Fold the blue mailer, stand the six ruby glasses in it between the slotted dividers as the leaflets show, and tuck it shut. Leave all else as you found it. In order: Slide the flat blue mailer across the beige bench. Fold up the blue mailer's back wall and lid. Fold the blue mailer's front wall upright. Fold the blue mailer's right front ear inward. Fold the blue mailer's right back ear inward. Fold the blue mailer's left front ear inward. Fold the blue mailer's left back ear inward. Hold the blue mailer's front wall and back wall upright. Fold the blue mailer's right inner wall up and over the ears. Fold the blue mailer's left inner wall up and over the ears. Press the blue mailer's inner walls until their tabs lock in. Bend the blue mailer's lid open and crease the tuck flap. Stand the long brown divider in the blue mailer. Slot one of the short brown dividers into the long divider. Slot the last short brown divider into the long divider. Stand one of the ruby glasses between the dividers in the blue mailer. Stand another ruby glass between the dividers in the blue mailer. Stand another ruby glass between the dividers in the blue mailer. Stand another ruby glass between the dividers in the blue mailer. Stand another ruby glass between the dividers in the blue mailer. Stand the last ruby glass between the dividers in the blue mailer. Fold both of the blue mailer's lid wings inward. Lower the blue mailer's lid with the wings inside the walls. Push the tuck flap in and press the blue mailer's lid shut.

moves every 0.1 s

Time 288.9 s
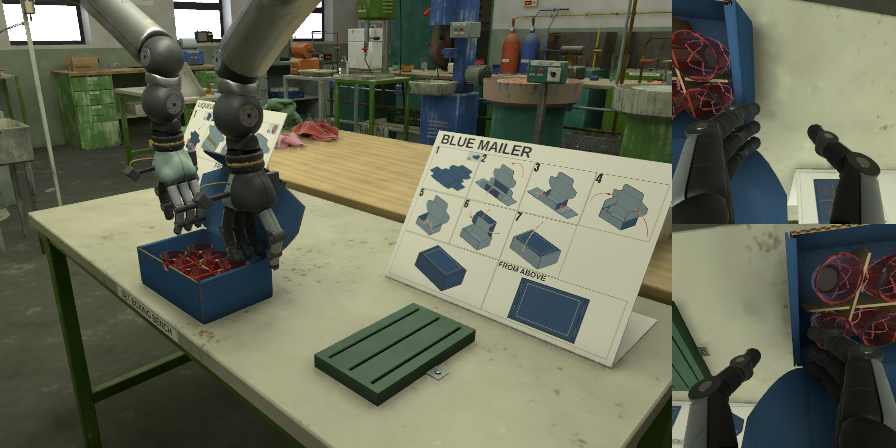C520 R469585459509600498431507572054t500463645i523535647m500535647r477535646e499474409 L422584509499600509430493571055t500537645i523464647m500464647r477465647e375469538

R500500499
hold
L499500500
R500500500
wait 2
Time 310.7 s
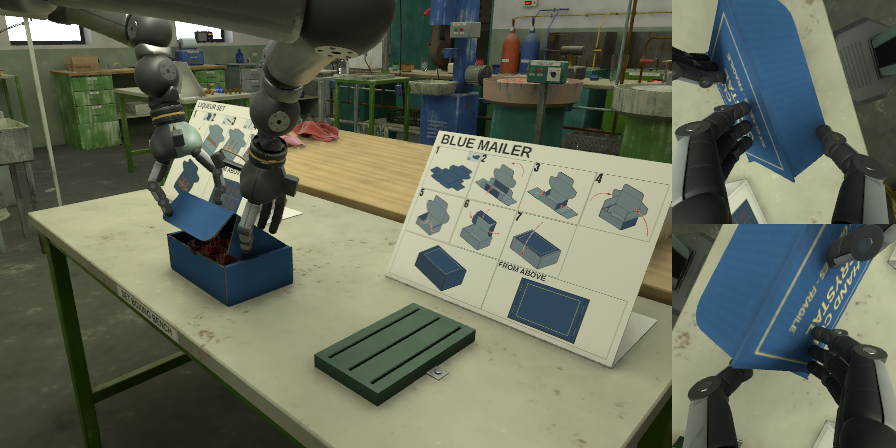C520 R465580474477594526525480595055t500463645i523539647m500535646r477535647e503490387 L435570491522596485406517471075t500547645i523454647m500454647r477455647e363479543

L503511503504500496500
Rt500501500 L503512504504500495500
Ri500497500 L503511504503500496500
L503509503
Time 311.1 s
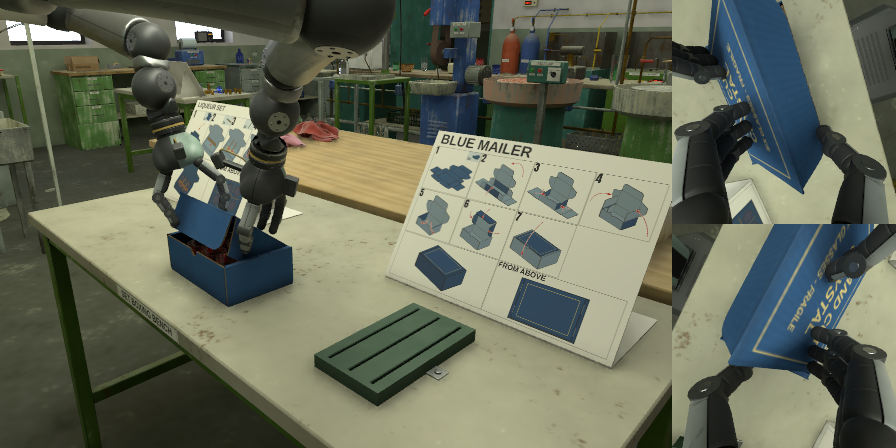C520 R465580473477594526525480595055t500462645i523538647m500535646r477535647e503490387 L437575492527596490407524472075t500547645i523454647m500454647r477455647e362483543

Ri500498500 L502508502499500501500
L501505501i500501500
hold
Rt500501500i500499500m500501500r500501500 Lt500500499
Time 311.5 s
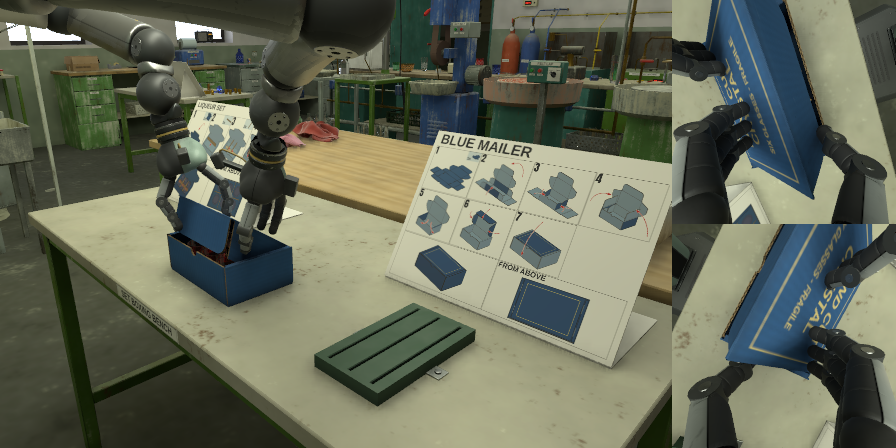C520 R465580474477594526525480595056t500462645i523536647m500536646r477535647e503490387 L438577493527596489407523471076t500548645i523454646m500454647r477455647e363484543

hold
Li500502500
L499502500t500499500
L499504499500500501500
L498507499499499502500
R500498499 L497509498
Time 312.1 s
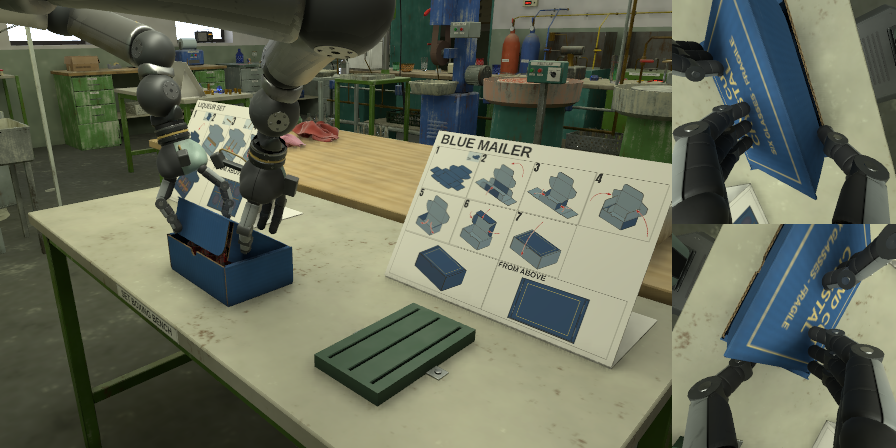C520 R465580474477594526525480595056t500462645i523536647m500536646r477535647e503490387 L438578493526596488407522471077t500549644i523454646m500454647r477455647e363485543

R504495494 L496509498499500502500t500497501i500502501
R509492489 L496506498498500502500
R515488482 L497503498499500502500m500501500e504497499
R518484475 L498502499e506496498
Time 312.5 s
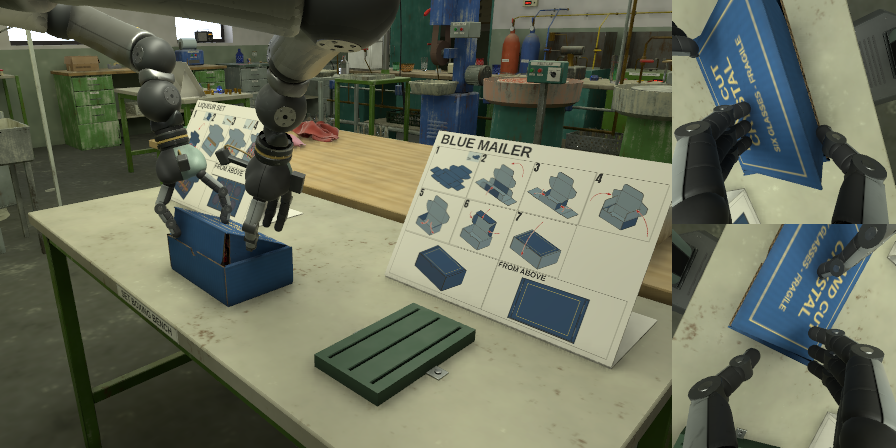C520 R469577469477594526525480595055t500463645i523536647m500536646r477535647e504488382 L437580492525596487407521470076t500547645i523454647m500454647r477454647e363485543

R520479466 Le503500499
R520476461
R517477464
R512482471
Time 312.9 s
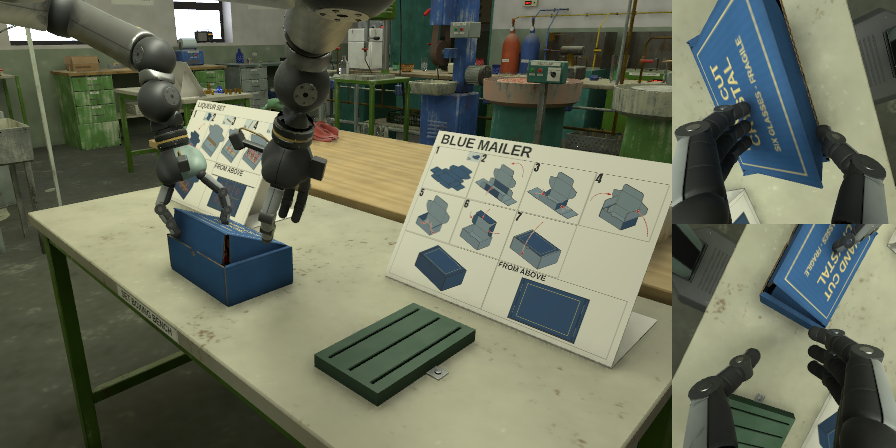C520 R478568454477594526525479595055t500463645i523536647m500536646r477535647e504482364 L437581492525596487407520470075t500547645i523454647m500454647r477454647e363485543

R506490483 Lm500502500
Lr500502500
R499499500 Lt500499499
hold
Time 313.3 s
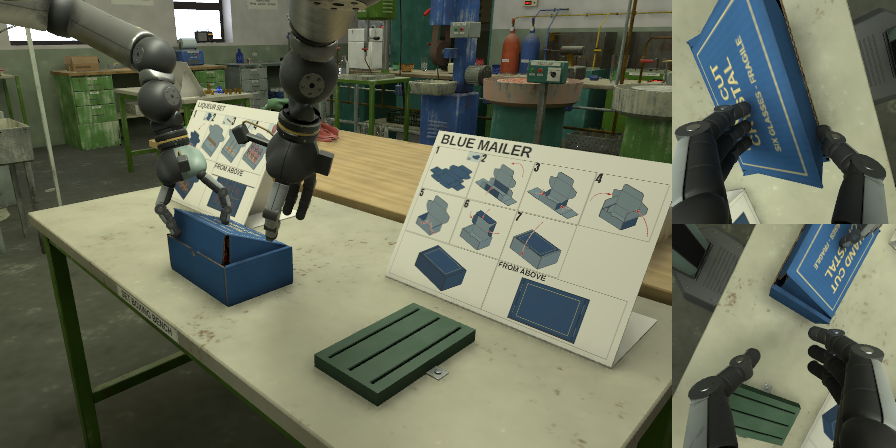C520 R480565450477594526525480595055t500463645i523536647m500536646r477535647e503481359 L437581492525596487407520470075t500547645i523455647m500454647r477454646e363485543

L498501499
L497501499499500502500
L495501498498500503500
L495503498496501505500
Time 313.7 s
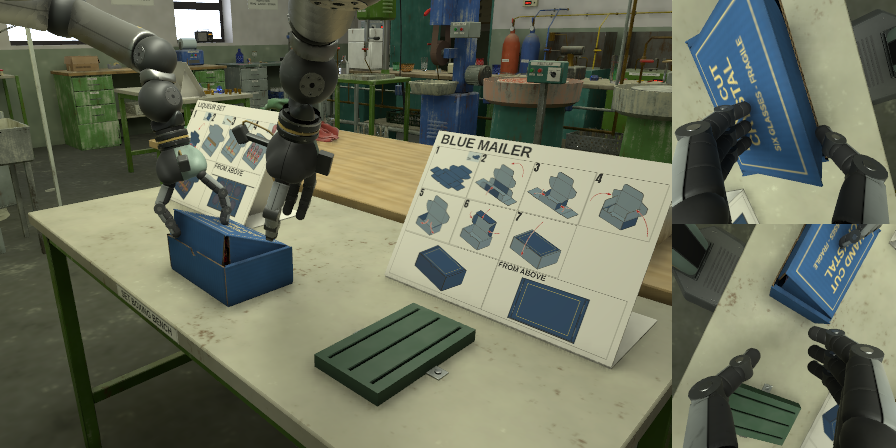C520 R480565450477594526525480595055t500463645i523536647m500536646r477535647e503481359 L437581492524596486407519470075t500546644i523454647m500454647r477453646e363485543

L496504498495501506500t500501501
L497503499496500505500i500500499r500504501
L497502499497500504500i500499500m500499500r500505501
Lm500499500r500506501
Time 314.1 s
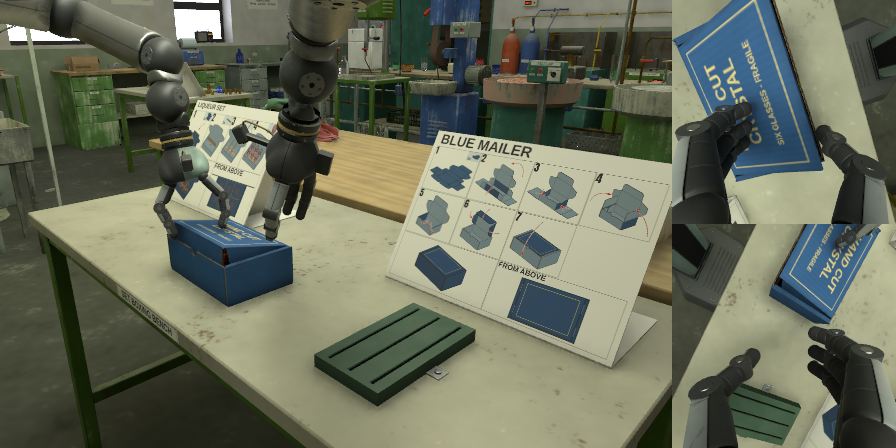C520 R480565450477594526525480595055t500463645i523536647m500536646r477535647e503481359 L436581491518597481405512470074t500547645i523455646m500455647r477451646e364486542

L498502499i500499500
Lr500507501
hold
Lr500507501
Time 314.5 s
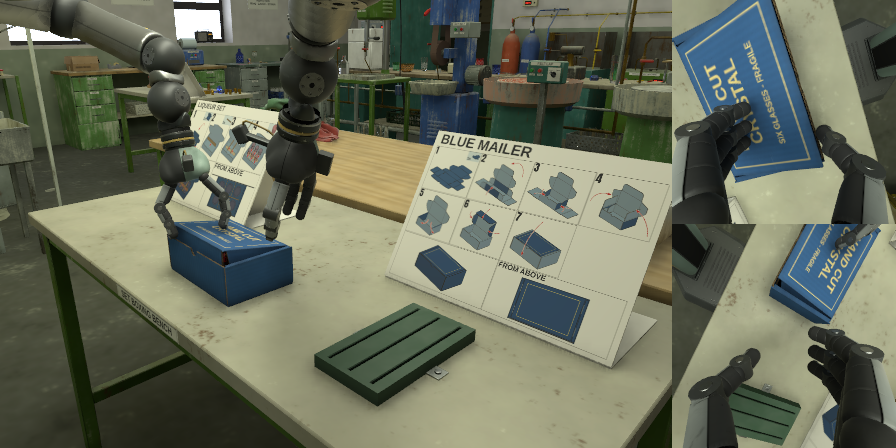C520 R480565450477594526525480595055t500463645i523536647m500536646r477535647e503481359 L436581491518597481405511470075t500547645i523454647m500455647r477452647e365486542

L497501499498500502500r500508500
L497502499497500503500
L497504499496500505500
L497505499495500506500r500509500
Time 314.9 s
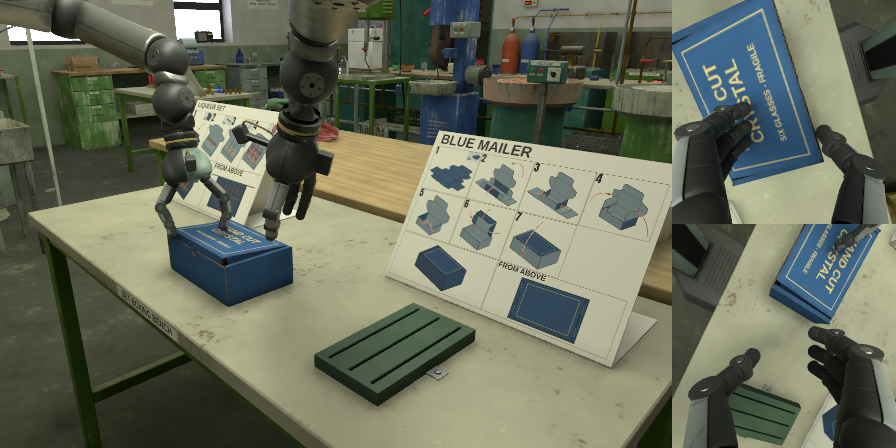C520 R480565450477594526525480595055t500463645i523536647m500536646r477535647e503481359 L436582491514596478405507469075t500547645i523454647m500455647r477453647e365486542

L497505499494500507500
L497504499494500507500
L498503499495500506500r500507500
hold
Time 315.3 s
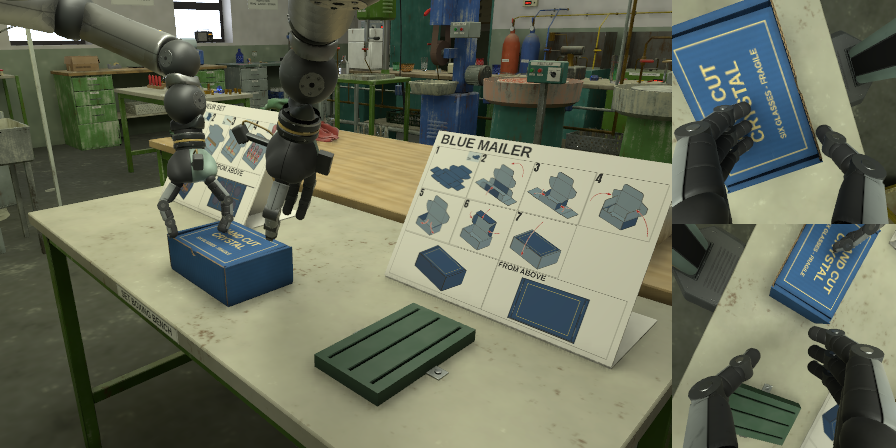C520 R480565450477594526525480595055t500463645i523536647m500536646r477535647e503481359 L436582492508596472405499469075t500547645i523454647m500455647r477456646e368486541

hold
Rt500498500i500501500m500501500r500502500 L496496498498500502500
Rt500495500i500505500m500505500r500505500 L495486499r500505501
Rt500491500i500508500m500508500r500509500 L494473503r500500501e494483504
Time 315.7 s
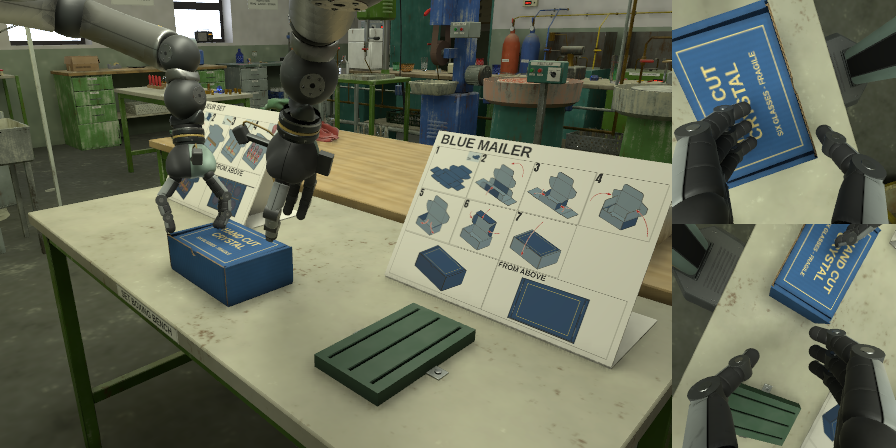C520 R480565450477594526525480595060t500461645i523538647m500538646r477538647e503481359 L435579491506595471405497469075t500547645i523454647m500455647r477460647e367485541

Rt500489500i500511500m500511500r500511500 L488465508r500495500
Rt500488500i500512500m500512500r500512500 L476469518r500495500
Rt500487500i500512500m500512500r500512500 L464477527
Rt500487500i500512500m500512500r500512500 L458482533r500498500
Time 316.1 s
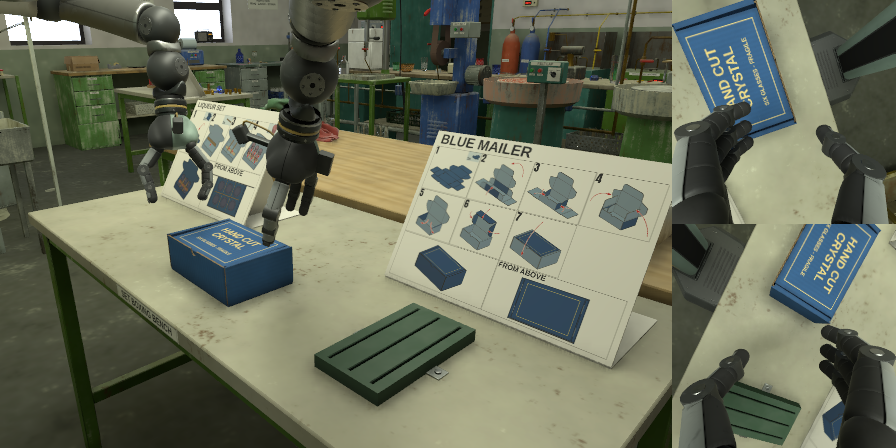C520 R480565450477594526525480595087t500448645i523552647m500552647r477552647e503481359 L424567500506595471405497469075t500547645i523454647m500455647r477456647e355478545

Rt500486500i500512500m500512500r500512500 L458483534e453486507
Rt500488500i500512500m500512500r500511500 L465486527r500499500
Rt500488500i500511500m500511500r500511500 L473489521
Rt500487500i500509500m500511500r500511500 L485494511
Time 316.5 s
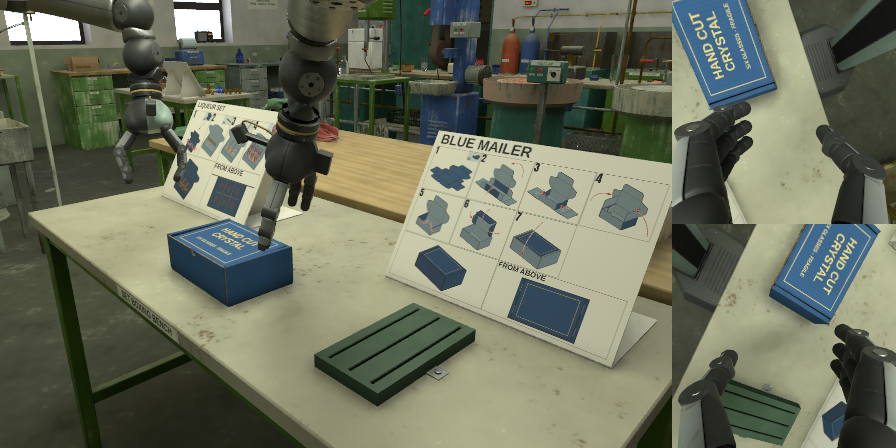C520 R479565450477594526525480595115t500433646i523566647m500566647r477566647e503481359 L410561512506595470405497469075t500547645i523454647m500455647r477455647e337473548

Ri500507500m500506500r500507500 L495498503
Ri500506500m500506500r500506500
Rt500497500
hold
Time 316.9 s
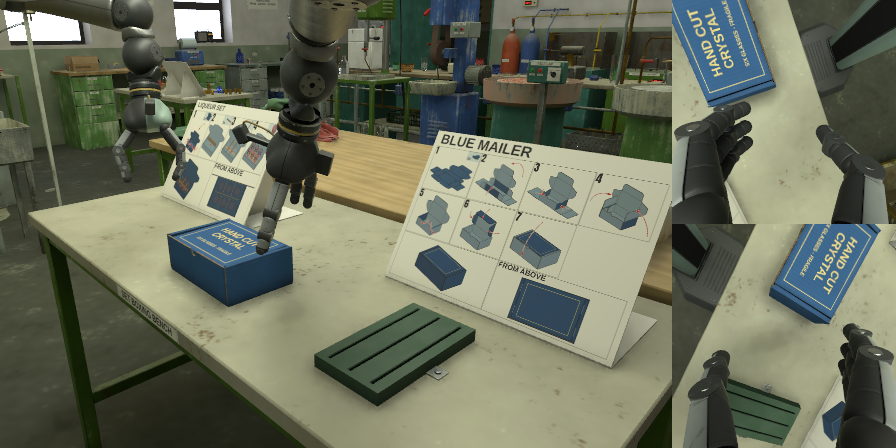C520 R480565450477594526525480595126t500425645i523574647m500574647r477574647e503481359 L410561512506595470405496469075t500547645i523454647m500455647r477455647e336473548

hold
hold
L498500500
hold
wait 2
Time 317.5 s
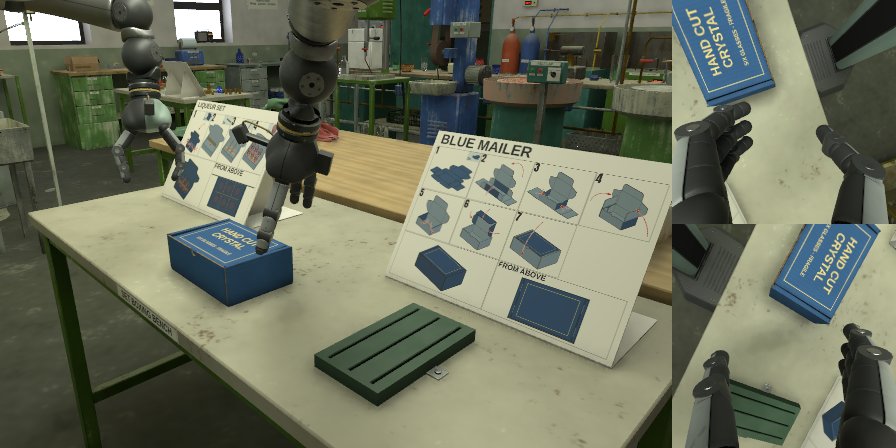C520 R480565450477594526525480595126t500424646i523574647m500574647r477574647e503481359 L410561512506595470405496469075t500547645i523454647m500455647r477455647e335473548

R498496493 L494496500t500504500i500496500m500496500r500496500
R497493486 L487493502t500507500i500493500m500493500r500492500
R496491480 L481490503t500510500i500490500m500490500r500489500
R495490476 L478489503t500512500i500489500m500488500r500488500
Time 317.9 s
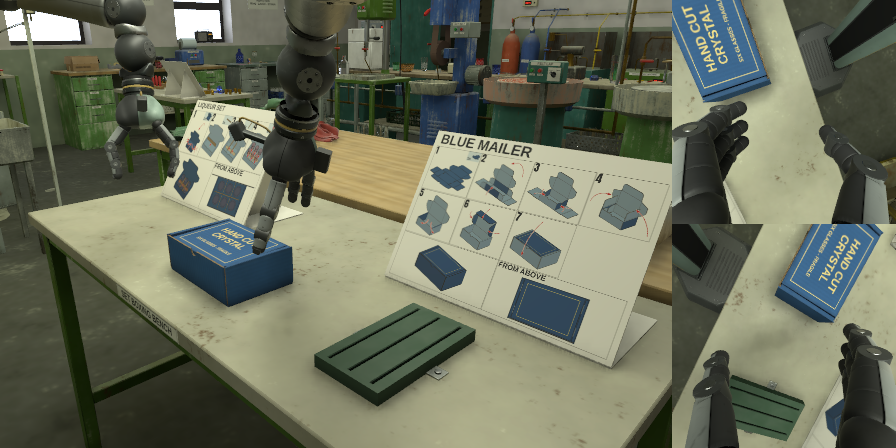C520 R479563445477594526525480595126t500424646i523574647m500574647r477574647e502480354 L405559513506595470405496469086t500553645i523448647m500449647r477448647e330472547

R495489474 L477488504t500512500i500488500m500488500r500488500
R496489475 L477489505t500511500i500488500m500488500r500489500
R497488475 L476489505t500511500i500490500m500489500r500490500
R496489476 L477489504t500513500i500489500r500490500
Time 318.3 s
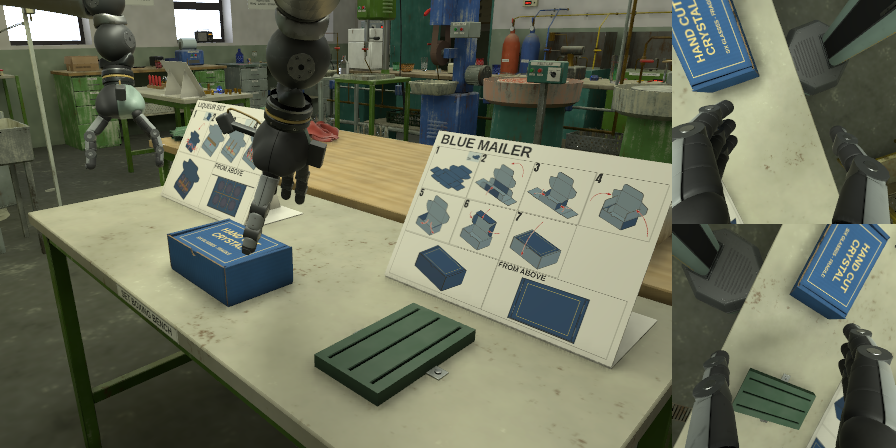C520 R478558434477594526525480595126t500424646i523574647m500574647r477574647e498478342 L395554515506595470405496469114t500565646i523434647m500434647r477434647e319471546

R496491479 L481490503i500492500m500493500r500493500
R497493484 L485493503m500495500r500495500e487493497
R499496491 L492496502t500502499e495492498
hold
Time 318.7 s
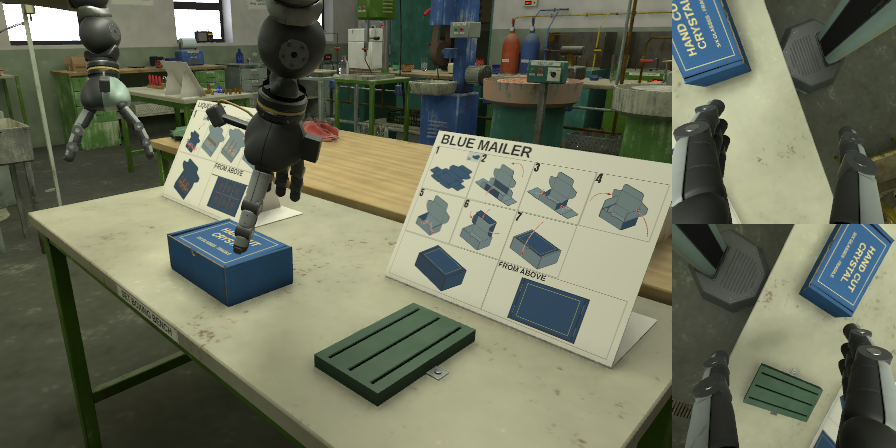C520 R477555427477594526525480595126t500424646i523574647m500574647r477574647e495477335 L389551517506595470405497469126t500575646i523426647m500426647r477426647e312469544

hold
hold
hold
hold
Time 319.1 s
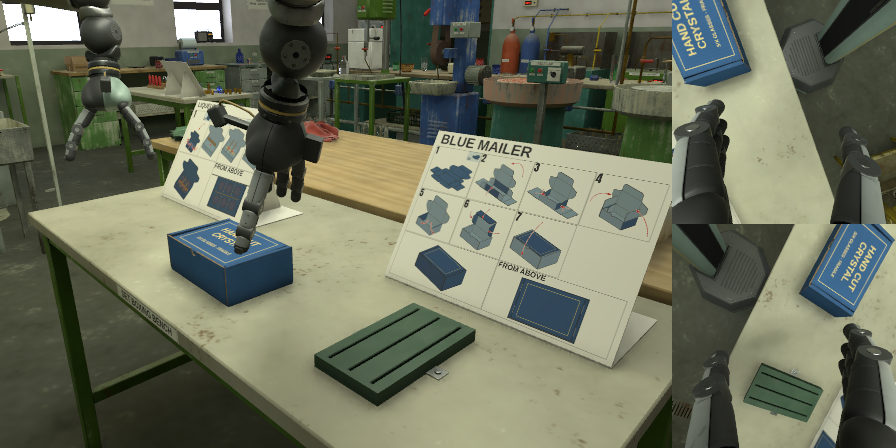C520 R477555427477594526525480595126t500424646i523574647m500574647r477574647e495477335 L389551517506595470405496469126t500575645i523426647m500426647r477426647e313469544

hold
R499499499
hold
hold
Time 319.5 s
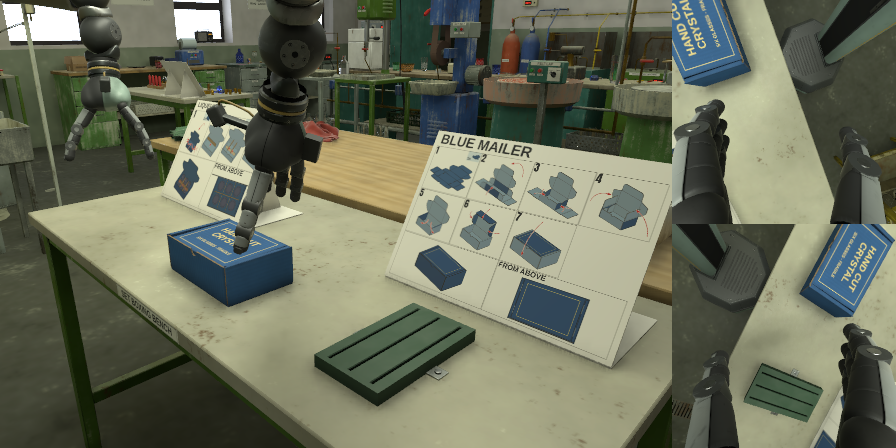C520 R477555427477594526525480595126t500424646i523574647m500574647r477574647e495477335 L389551517506595470405496469126t500575645i523426647m500426647r477426647e313469544

hold
hold
hold
hold
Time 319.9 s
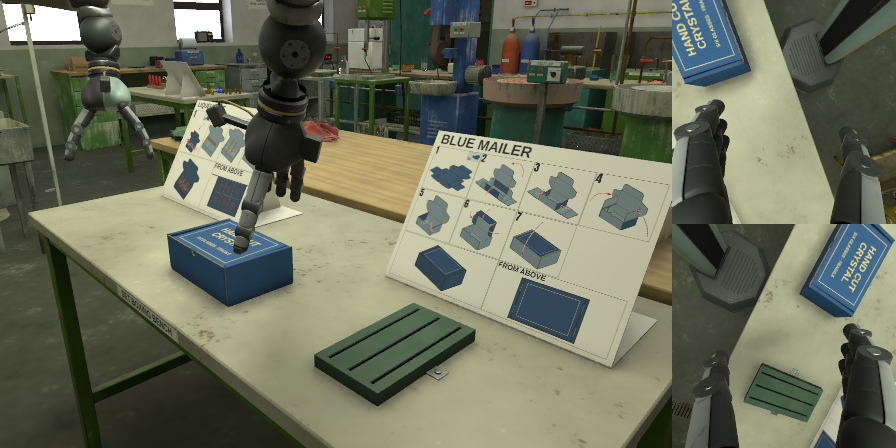C520 R477555427477594526525480595126t500424646i523574647m500574647r477574647e495477335 L389551517506595470405496469126t500575645i523426647m500426647r477426647e313469544

done
